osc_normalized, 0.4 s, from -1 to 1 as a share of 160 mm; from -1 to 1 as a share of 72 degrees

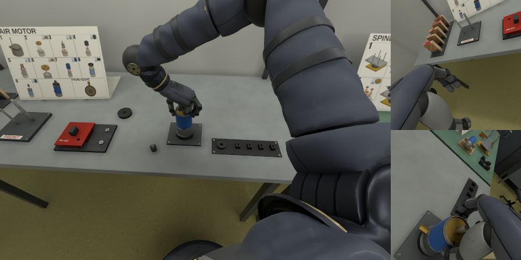R 499 -226 119, 0 0 -100, -51 -86 0, 51, tips 15 13 125, 24 78 125, 7 79 126, -10 43 56, -22 42 51. L 435 431 222, 0 -1 -100, -100 0 0, 56, tips 15 -11 124, 24 -82 126, 7 -82 125, -10 -41 66, -21 -39 59. Base. Head -31 50. Camera 116 -40 529, 55 -33 -76, -52 -86 0

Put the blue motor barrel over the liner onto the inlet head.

[0.001, 0.005, 0.000, -0.002, 0.005, -0.008, 0.25, 0.000, 0.000, 0.000, 0.000, 0.000, 0.000, 0.000, 0.000, 0.000, 0.000, 0.000, 0.000, 0.000, 0.000, 0.000, 0.000, 0.000, 0.000, 0.000, 0.000, 0.000, -0.16, 0.000, 0.000, 0.000, 0.000, 0.000, 0.000, 0.000, 0.000, 0.000, 0.000, 0.000, 0.000, 0.000, 0.000, 0.000, 0.000, 0.000, 0.000, 0.000, 0.000]
